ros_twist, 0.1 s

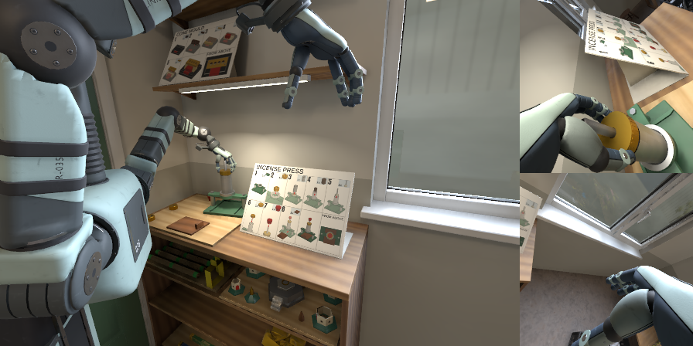R 473 -207 512, 0 0 -100, 100 0 0, 81, tips 13 -10 103, 18 89 104, 3 90 105, -11 90 102. L 383 577 220, 0 -1 -100, -93 37 0, 50, tips 15 -7 105, 20 -70 106, 6 -70 105, -9 -37 46. Base. Camera 297 -560 507, 21 94 -26, 97 -23 -5

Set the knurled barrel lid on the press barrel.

right_twist: {linear: {x: 0.004, y: -0.001, z: -0.002}, angular: {x: 0.00, y: 0.00, z: 0.00}}
right_gripper: {position: 0.081}
right_thumb: {thumb_x: 0.000, thumb_y: 0.000, thumb_z: 0.000}
right_index: {index_x: 0.000, index_y: 0.000, index_z: 0.000}
right_middle: {middle_x: 0.000, middle_y: 0.000, middle_z: 0.000}
right_ring: {ring_x: 0.000, ring_y: 0.000, ring_z: 0.000}
left_twist: {linear: {x: -0.015, y: 0.005, z: -0.020}, angular: {x: 0.05, y: -0.02, z: -1.18}}
left_gripper: {position: 0.035}
left_thumb: {thumb_x: -0.017, thumb_y: 0.009, thumb_z: 0.001}
left_index: {index_x: 0.000, index_y: 0.000, index_z: 0.000}
left_middle: {middle_x: 0.001, middle_y: -0.007, middle_z: 0.010}
left_ring: {ring_x: 0.000, ring_y: 0.000, ring_z: 0.000}
cmd_vel: {linear: {x: 0.000, y: 0.000}, angular: {z: 0.00}}
